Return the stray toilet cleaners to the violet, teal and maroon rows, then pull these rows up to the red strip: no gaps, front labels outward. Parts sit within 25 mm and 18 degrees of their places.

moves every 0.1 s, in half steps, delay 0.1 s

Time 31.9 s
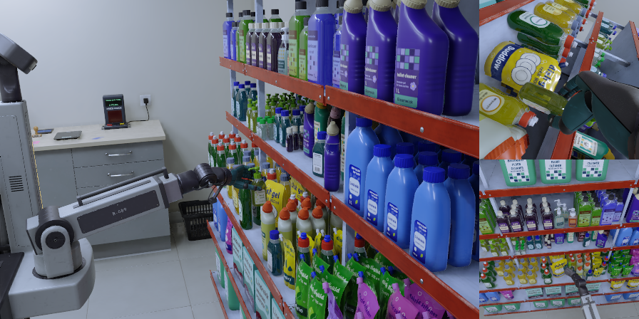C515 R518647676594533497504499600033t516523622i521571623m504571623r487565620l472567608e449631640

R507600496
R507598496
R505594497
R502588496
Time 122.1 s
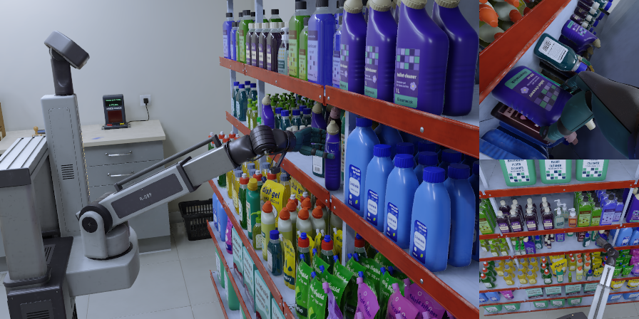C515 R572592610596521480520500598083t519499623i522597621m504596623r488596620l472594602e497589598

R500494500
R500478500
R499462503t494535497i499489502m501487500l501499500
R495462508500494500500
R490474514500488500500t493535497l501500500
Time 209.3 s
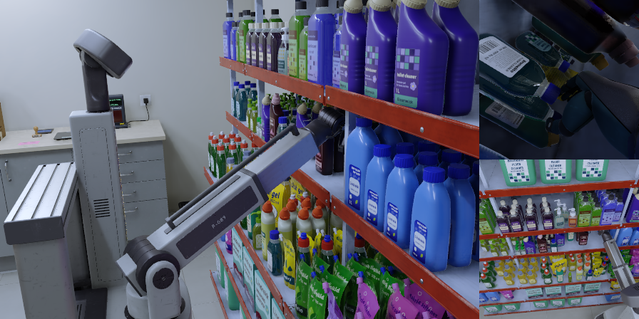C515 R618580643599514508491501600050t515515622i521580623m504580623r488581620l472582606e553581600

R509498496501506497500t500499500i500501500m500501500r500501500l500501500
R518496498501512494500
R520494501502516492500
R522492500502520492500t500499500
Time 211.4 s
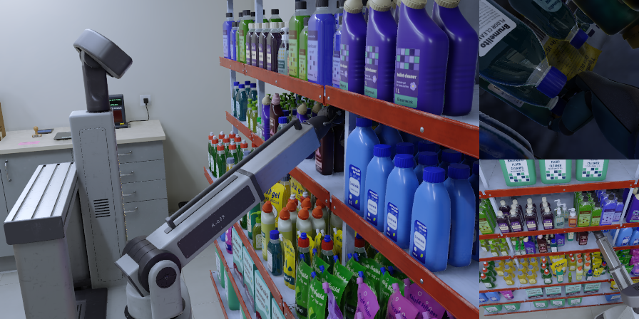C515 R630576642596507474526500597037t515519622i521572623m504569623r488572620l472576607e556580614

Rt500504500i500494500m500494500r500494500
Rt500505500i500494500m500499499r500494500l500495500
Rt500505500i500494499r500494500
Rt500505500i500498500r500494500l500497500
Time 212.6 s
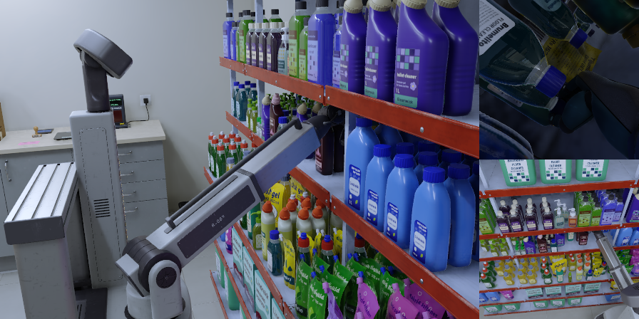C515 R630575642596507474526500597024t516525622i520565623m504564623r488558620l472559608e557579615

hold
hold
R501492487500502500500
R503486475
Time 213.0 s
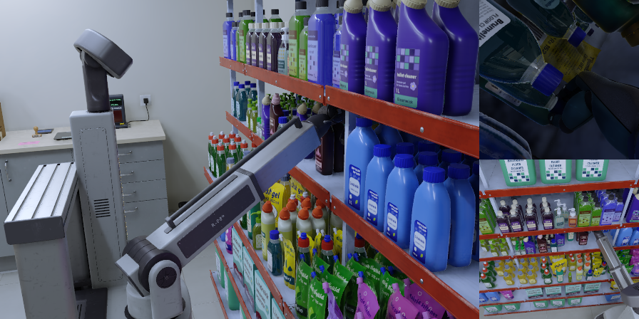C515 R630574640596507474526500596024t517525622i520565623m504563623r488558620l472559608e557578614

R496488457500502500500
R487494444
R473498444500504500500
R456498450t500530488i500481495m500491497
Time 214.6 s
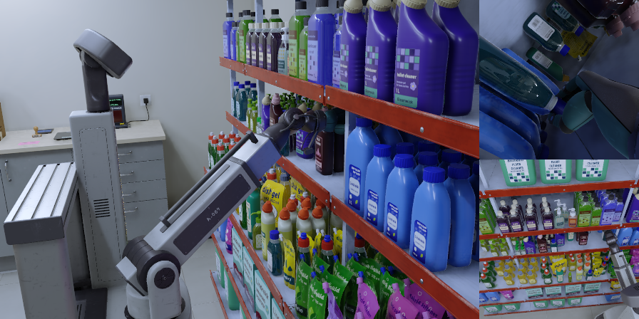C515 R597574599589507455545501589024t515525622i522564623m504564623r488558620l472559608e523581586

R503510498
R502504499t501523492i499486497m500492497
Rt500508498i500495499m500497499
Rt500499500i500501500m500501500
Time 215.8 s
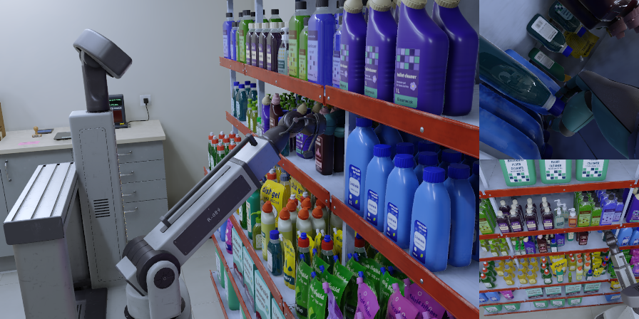C515 R597575599589507454546501589046t515516622i521578623m504576623r488572620l472574608e523582586

Rr500507500l500507499
Rt500501500i500499500l501503500
hold
Rl500501500
hold
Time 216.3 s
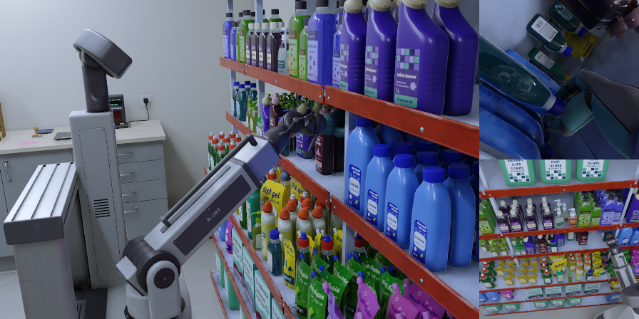C515 R597575599589507454546501589045t515517622i521577623m504578623r488578620l472580607e523582586

hold
R503500501t500499500i500502500m500502500r500502500l500502500
R501500502t500498500
R499500503500502500500t500497500i500503500m500503500r500503500l500503499
R499500503t500498500m500501500l500501500
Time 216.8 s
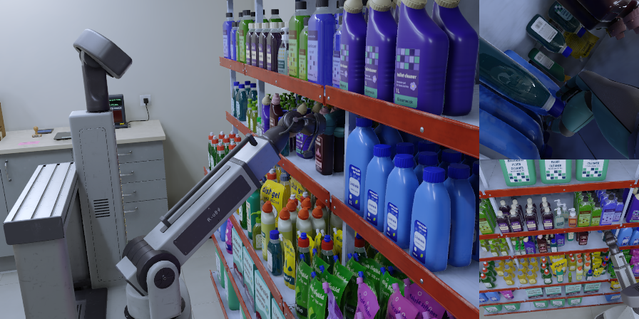C515 R596575600589507454546501589048t515516622i521579623m504580623r488580620l472582606e522582587

Rt500497500i500503500m500503500r500503500l500503499
R500500500m500502500l500502500
R499500503t500496500i500504500m500504500r500504500l500504499
R499500503t500498500i500502500m500502500r500502500l500501500
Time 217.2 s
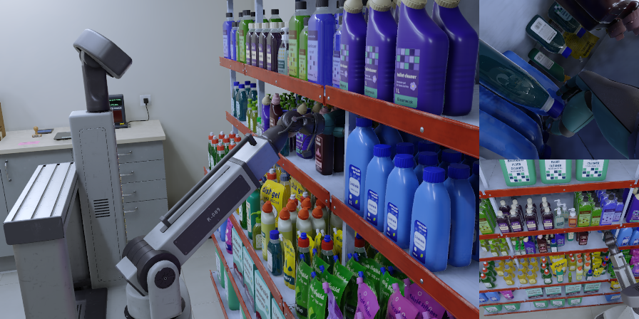C515 R596575601588507454546501589054t515513622i521582623m504582623r488583620l472584606e522582588

R499500503t500496500i500504500m500504500r500504500l500503499
R499500503t500498500i500502500m500502500r500502500l500501500
R499500503500502500500t500496500i500504500m500504500r500504500l500504499
R499500506t500498500i500501500m500502500r500502500l500502499
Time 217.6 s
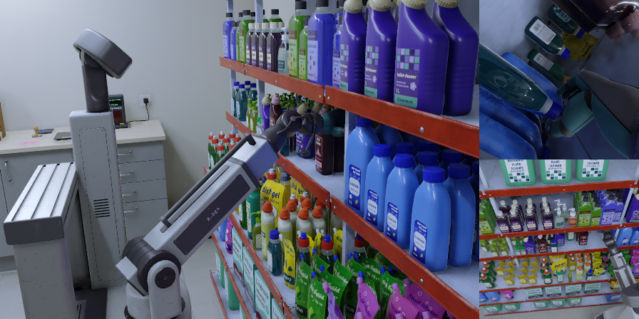C515 R595575602588507453547501588063t515509622i521587623m504587623r488587620l472588605e521582589

R493500522499502498500t500496500i500504500m500504500r500504500l500504499
R488500534t500498500i500501500m500502500r500502500l500502500
R493500533502502499500t500495500i500504499m500505500r500504500l500504499
R500500522t500498500i500501500m500502500r500501500l500501500
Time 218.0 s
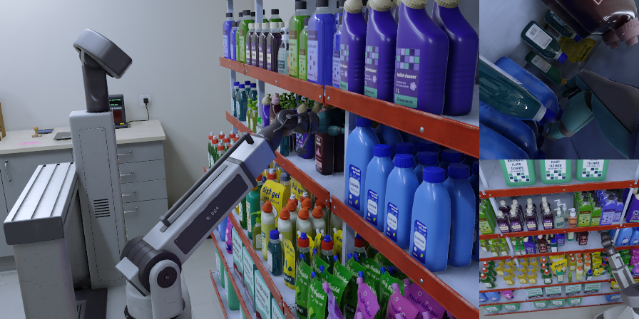C515 R593575608587506452548500588068t515506622i521589623m504590623r488590620l472590604e520583595

R504500517t500496500i500504499m500504500r500504500l500503499
R505502516t500499500i500501500m500501500r500501500l500501500
R505502516t500496500i500504499m500504500r500504500l500503499
R508500516t500498500i500502500m500502500r500502500
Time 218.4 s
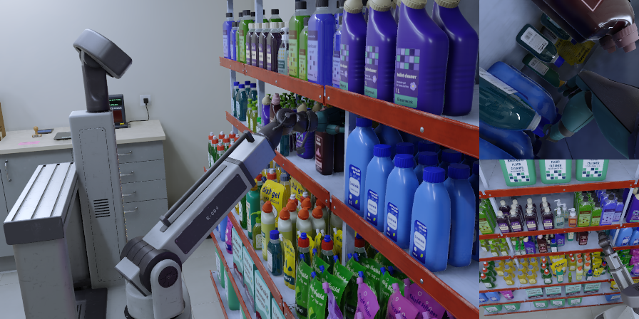C515 R593575612587506452548500587076t515502622i521593622m504594623r487594620l472593603e520583598

R514500522500498500500t500495500i500505499m500505500r500505500l500504498
R522500531500496500500t500494500i500505499m500505500r500506500l500504498
R542500542500492500500
R561502551500490500500
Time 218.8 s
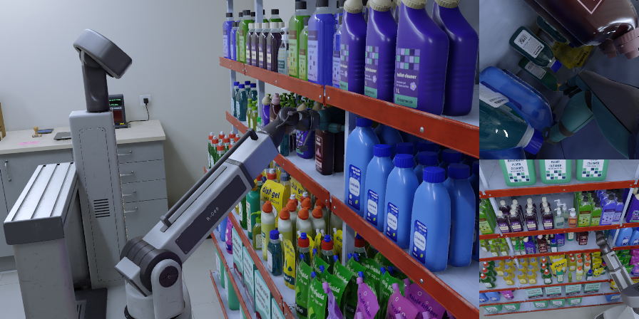C515 R600575621589506455545500589087t515496622i521598621m504599623r487600620l472597601e525582604

R579502551500488500500
R587502546500486500500
R591504541500484500500
R593504537500486500500
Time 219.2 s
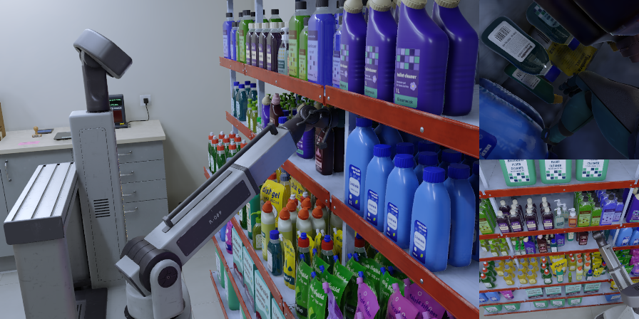C515 R619576632593505464536501593088t515496622i521598621m504599623r487600620l472598601e543581610

R590504532502488499500
R584504527502488499500
R571504518500488500500
R558506512500492500500
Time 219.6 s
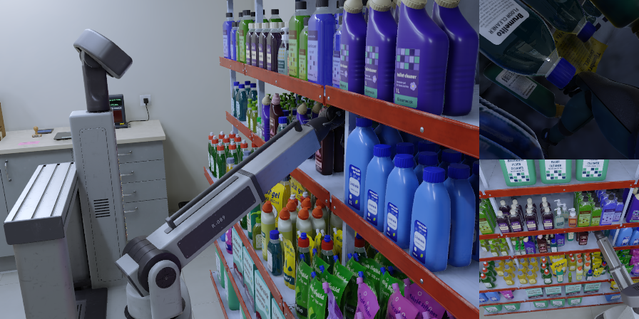C515 R636577639596505471529500596088t515496622i521598621m504599623r487600620l472598601e560581613

R532502505
R510500501500498500500
hold
hold
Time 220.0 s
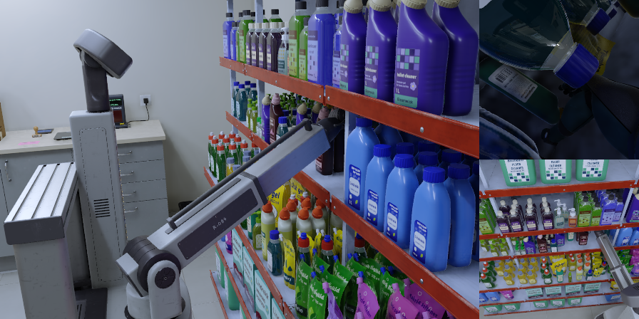C515 R638577639596505472528500596088t515496622i521598621m504599623r487600620l472598601e564581614

R521502503500498500500
R540504507
R549506506501498502500
R550508503
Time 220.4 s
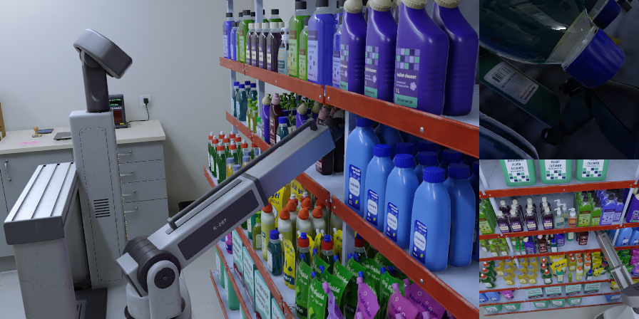C515 R647578641596506474526500596088t515496622i521598621m504599623r487600620l472598601e571582615

R546508497502498499500
R535506492
R519504492
hold
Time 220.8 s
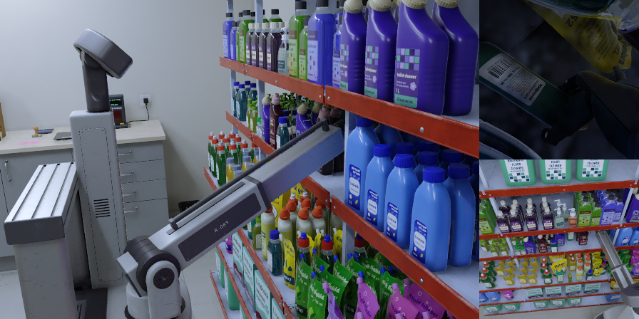C515 R653579641597506475526499597088t515496622i521598621m504599623r487600620l472598601e578583614

hold
Rt500503500i500497501m500496500r500498500l500498501
Rt500505500i500495501m500494500r500496500l500496502
hold
Rt500505500i500497501m500494500r500497500l500496502
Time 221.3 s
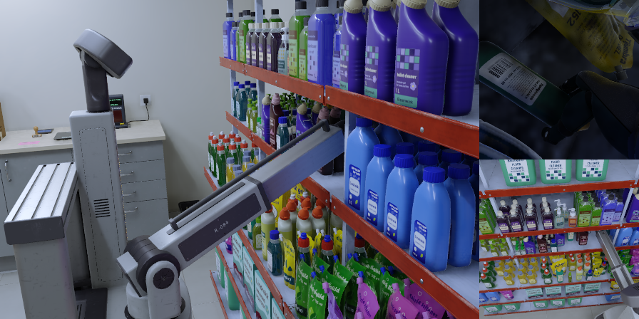C515 R653579641597506475526500597079t515500622i521594622m504594623r487597620l472594602e578583614

Rt500505500i500498501m500494500r500497500l500496502
Ri500495501m500495500r500497500l500496502
Rt500504500i500497501m500495500r500497500l500496502
Rt500498500i500496501m500495500r500497500l500496501
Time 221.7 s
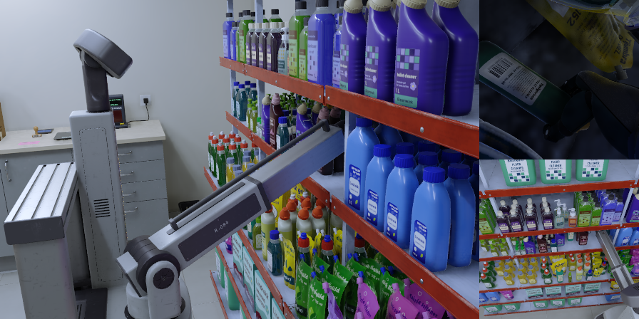C515 R653579641597506475526500597070t515504622i521590623m504587623r488593620l472589604e578583614

Rt500498500i500495500m500495500r500497500l500496501
Ri500494500m500495500r500497500l500497501
Rm500495500r500497500l500501500
Ri500494500m500495500r500497500l500500501
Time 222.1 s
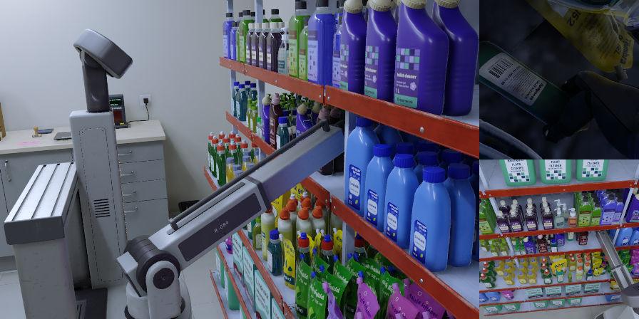C515 R653579641597506475526500597067t515501622i521585623m504582623r488590620l472586605e578583614

Rt500507500m500499500r500495500l500497501
R502500496t501520499i500490500m500497499r500492500l500493502
Rt501531497i499485500m501494499r500490500
Rt502530496i499482499m501490498
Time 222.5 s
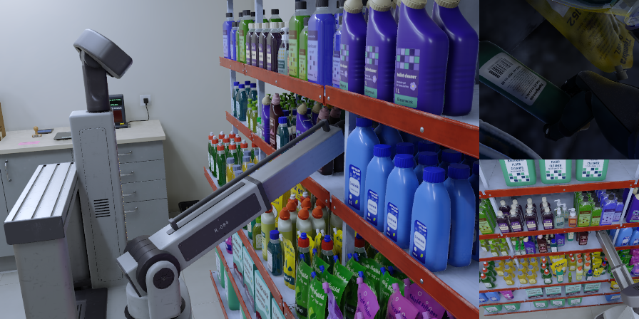C515 R653579641597506475526499597063t515505622i521584623m504583623r488582620l472581607e578583614

R502496499t502531495i499477498m501486498r500495500l500498500
R502490499r500496500l500496501
R501488497
Rt500532494m500488498
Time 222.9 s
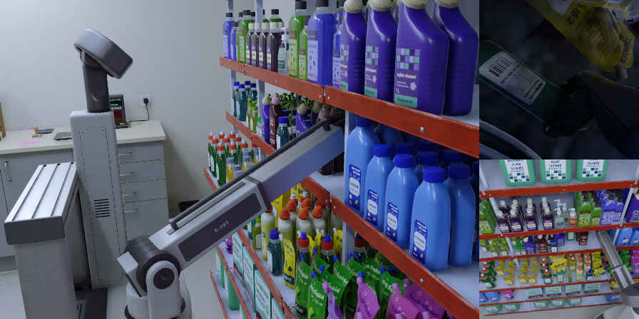C515 R653579641597506475526500597062t518506623i522584623m504581623r488576620l472577607e578582614

hold
R501494497t497532494i499478498
hold
R492494495500502500500
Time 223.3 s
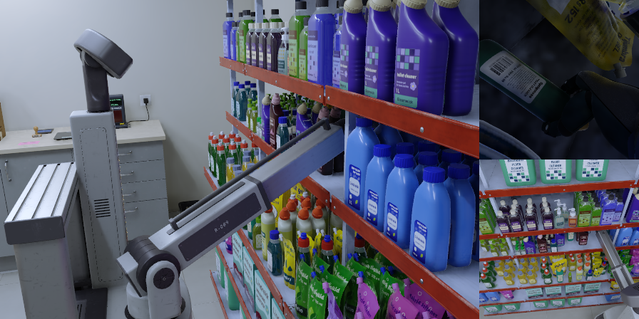C515 R653578641597506475526500597062t518506624i522584623m504582623r488575620l472576607e578582614

R481492489500504500500
R460490483500508500500t496531493
R439490475500512500500
R423494469500516500500
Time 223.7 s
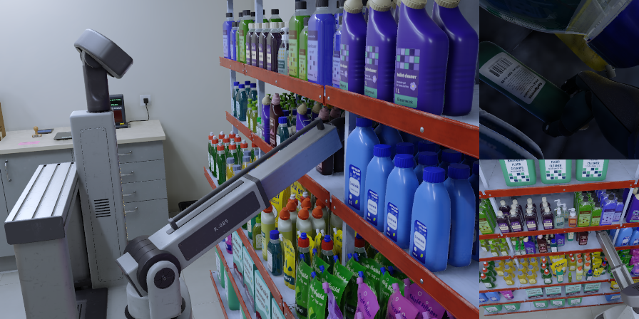C515 R645577637595506469531500595062t517506623i522584623m504582623r488575620l472576607e569581614

R414498467500520500500
R421498470500524500500
R435496478500526500500
R452496481500528500500
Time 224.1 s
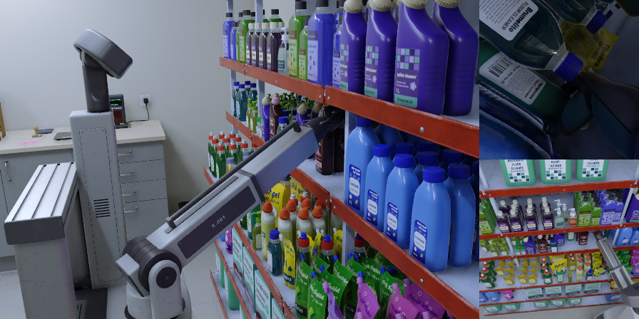C515 R626577630587505451549499587062t516507623i522585623m504582623r488575620l472576607e552582615

R464498485500530500500
R466498484500526500500
R457498478500520500500
R447498473498512501500
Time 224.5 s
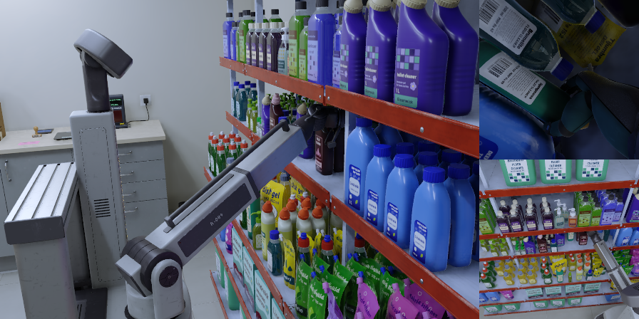C515 R616577625578505437563499578062t516507623i522585623m504582623r488575620l472576607e545582620

R441498467498508501500
R437496469500500500500
R438496474501488502500
R443498478501478502500
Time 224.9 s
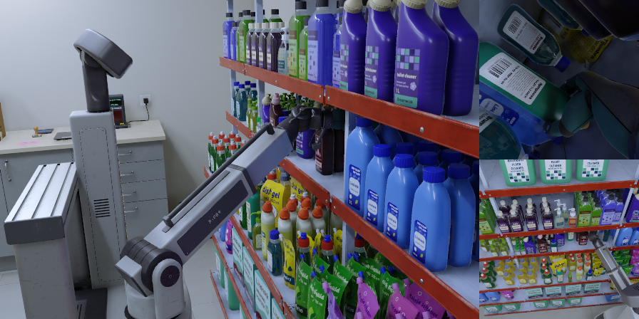C515 R602577620581506441559500581062t516507623i522585623m504582623r488575620l472576607e531583613

R449498483500470500500
R457498489500466500500
R465498490500466500500
R470498491500466500500
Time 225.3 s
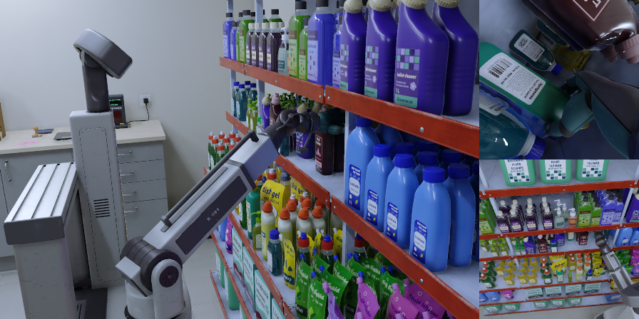C515 R594577618592505460540500592062t516507623i522585623m504582623r488575620l472576607e521584599

R474496493501466502500
R478492493501470502500
R484488494500474500500
R486478497500478500500
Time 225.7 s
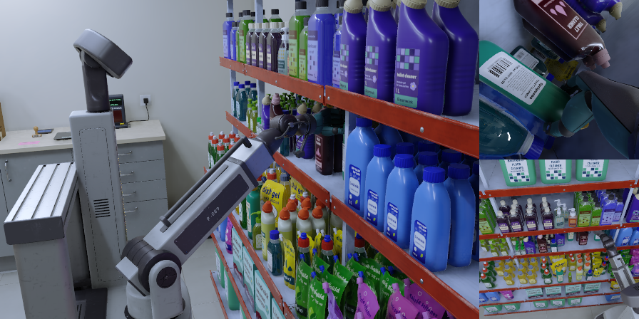C515 R588576618598506482518500598062t516507623i522585623m504582623r488575620l472576607e518584588

R485470503500482500500
R473474513500482500500
R451484524502478499500
R436494537500478500500
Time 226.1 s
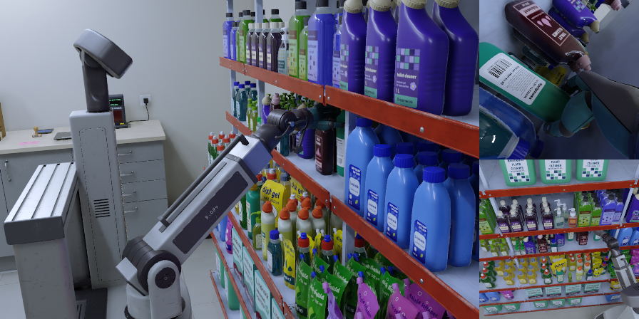C515 R581572622600505497503500600062t516507623i522585623m504582623r488575620l472576607e514581584

R423498547501480502500
R421498558501480502500
R431498566500482500500
R445498576500484500500
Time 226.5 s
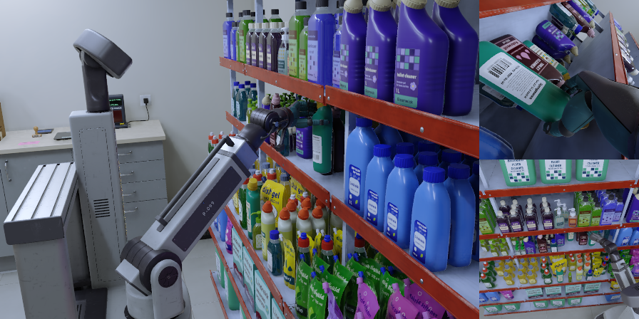C515 R562572637599506513487500599062t516507623i522585623m504582623r488575620l472576607e503581589

R458498587500482500500
R473498591500482500500
R486500588501482502500
R492500579501480502500
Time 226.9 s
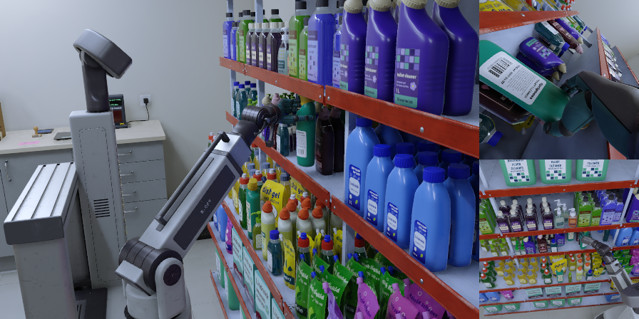C515 R557572655597506524476500597062t516507623i522585623m504582623r488575620l472576607e502580601

R496498564500478500500
R503498548500474500500t497530493i498476497m501486497
R506498534501468502500
R507498526501464502500
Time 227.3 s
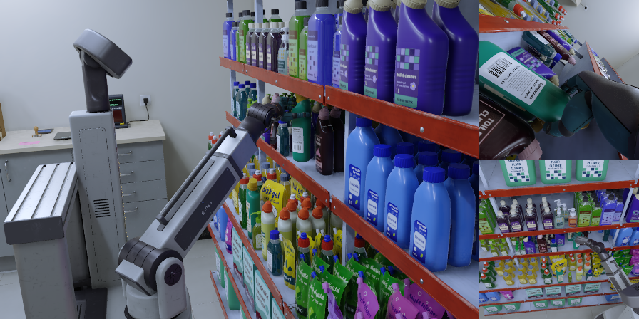C515 R555572668590506543457500590061t515507623i522584623m504582623r488575620l472576607e509579606

R509498521500464500500
R508498516500464500500
R509498513500462500500
R510498512500464500500
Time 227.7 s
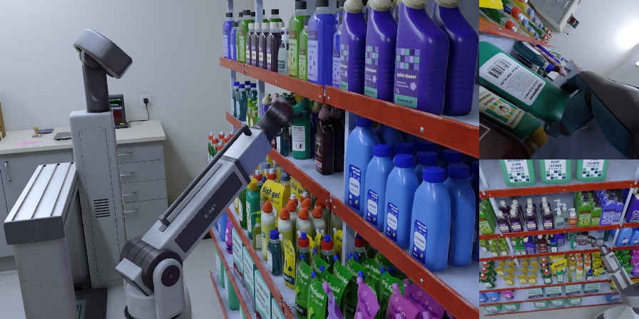C515 R556572673575506566434501575061t515507623i522584623m504582623r488575620l472576607e521579605

R512498511501464502500
R509498511501466502500
R509498506500470500500
R508498505500474500500
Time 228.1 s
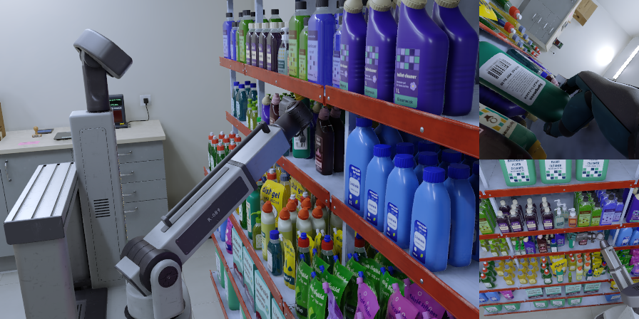C515 R556572676556506583417500556061t515507623i522584623m504582623r488575620l472576607e535578606

R506498506500478500500t499529493i498476498
R505506504500484500500
R503522501500490500500
R502530499
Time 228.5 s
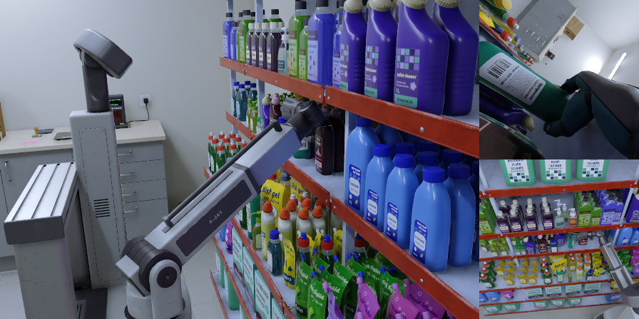C515 R556576678545506589411501545061t515507623i522585623m504583623r488575620l472576607e542580608

R501530497
R502522496
R502510496
Rt499515498i499488500m500493499
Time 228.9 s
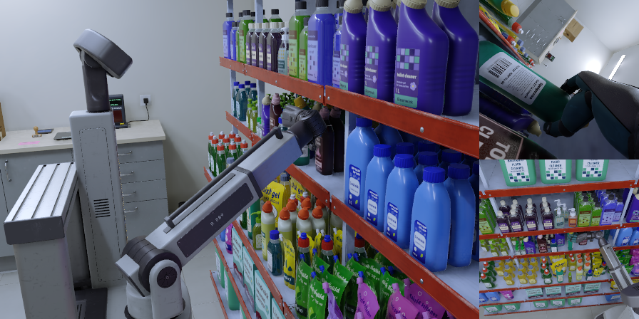C515 R557580678545506589411500545061t515507623i522585623m504583623r488575620l472576607e541585607

R502500499t501500500i501500500m501500500
Rt500499500m500501500r500501500l500501500
Ri500501500
Rt500500499m500501500r500502500l500502500
Rt500500499i499501500r500502500l500502500
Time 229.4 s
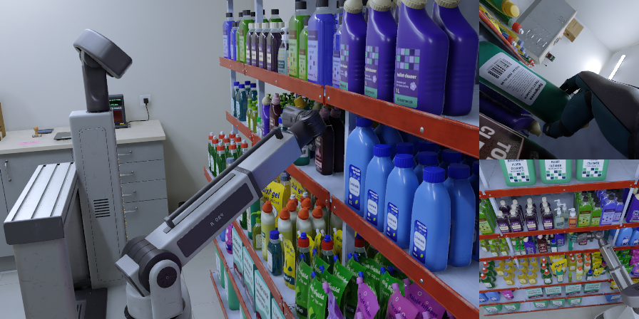C515 R557580678545506589411501545066t515505623i523587623m504585623r488576620l472577607e541585607

Rt500496499i500504500m500505500r500506500l500505499
Rt500495499i499506500m500508500r500511500l500511497
Rt500493499i499508499m500510500r500517499l500515495
Rt500495499i499505499r500514499
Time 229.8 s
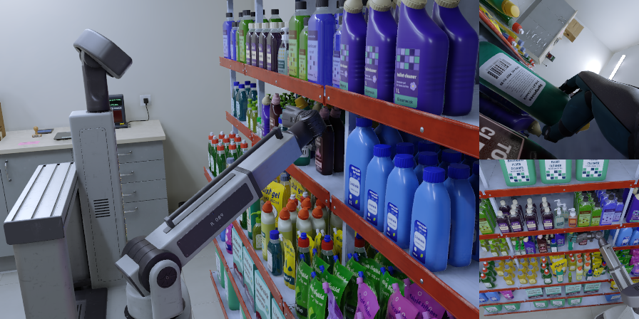C515 R556580678545506589411501545081t515498622i521594622m504593623r488590620l472590604e541585608

Rt500498499l500508497
Rt500501500
Rt500503500
Rt500502501
hold
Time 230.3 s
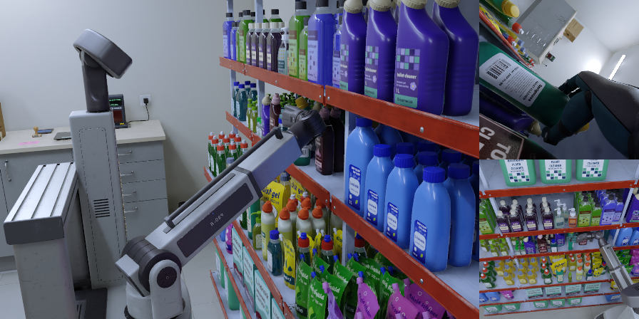C515 R556580678545506589411501545082t515499622i521596621m504595623r488596619l472595602e541585608

hold
R491496472501508502500t500501500
R482492447501518502500
R483490433500526500500
R490488426500532500500
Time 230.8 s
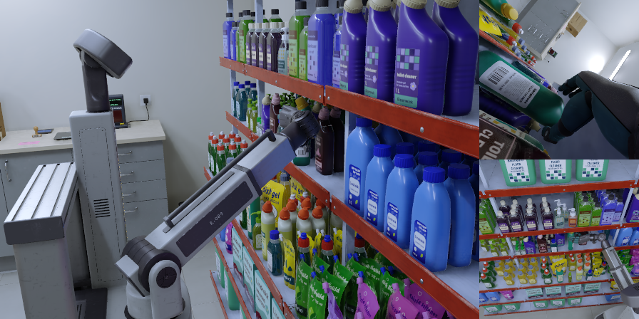C515 R554578666558506581419500558081t515500622i521596621m504596623r488596619l472595602e532584599

R505490423500534500500
R518490424498534501500
R524492430498534501500
R526496438500534500500
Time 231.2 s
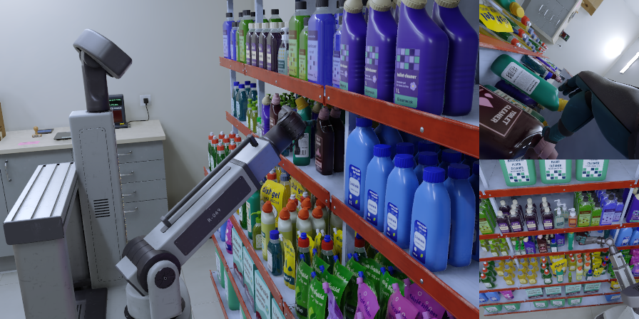C515 R557576651575507566434500575081t515500622i521596621m504596623r488596619l472595602e521584586

R523498447500536500500
R518498458500536500500
R514498467499536498500
R512500471499536498500
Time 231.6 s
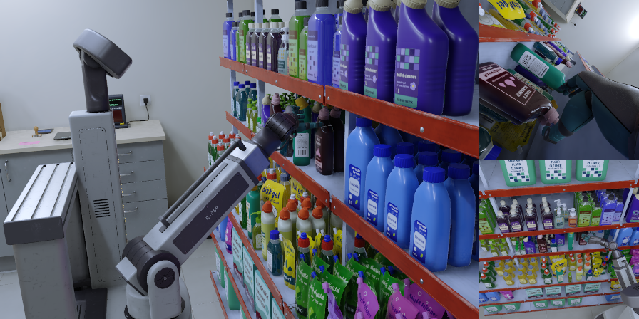C515 R561576641590506544456500590081t515500622i521596621m504596623r488596619l472595602e512584582

R511500474498534501500
R513500475498536501500
R513500475500536500500
R513500475500534500500
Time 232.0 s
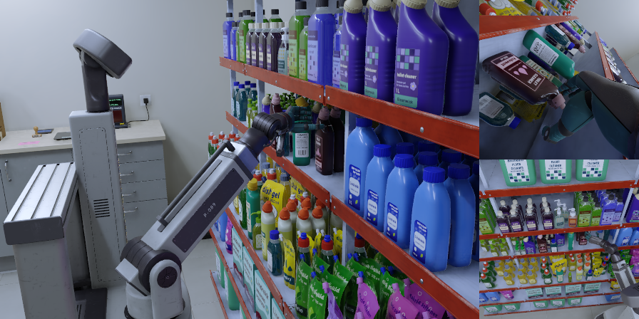C515 R564576634598506518482501598081t515500622i521596621m504596623r488596619l472595602e505584585

R514500474500536500500
R514500474500536500500
R518500472500534500500
R522500471498532501500
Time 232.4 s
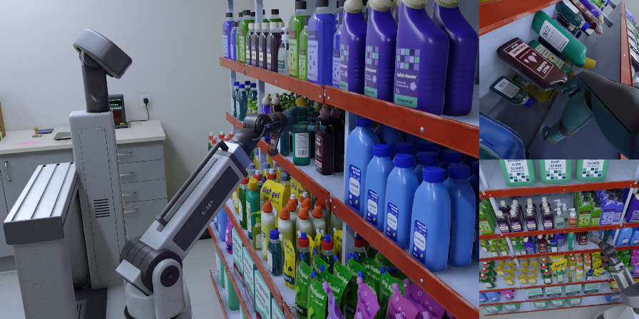C515 R567576626599506489511500599081t515500622i521596621m504596623r488596619l472595602e501584590

R529502467498528501500
R535502463500524500500t500501500i500498501r500498500l500499501
R538500466500518500500t500503500i500499500l500498501
R535500470500512500500t500511501i500495501m500498500r500496500l500496502
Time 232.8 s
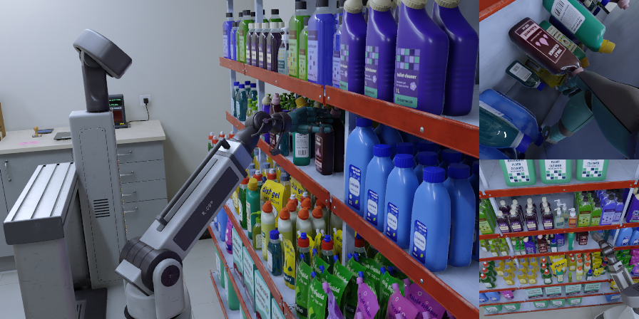C515 R574576619596506474526501596079t515501622i521594622m504596623r488594619l472594602e503584592

R533502474500508500500t500502500i500498501l500498501
R531502475501508502500t500503500i500496501m500496500r500496500l500497501
R531500475501506502500i500497500l500498501
R530500473500506500500t500502500i500496501m500496500r500496500l500497501
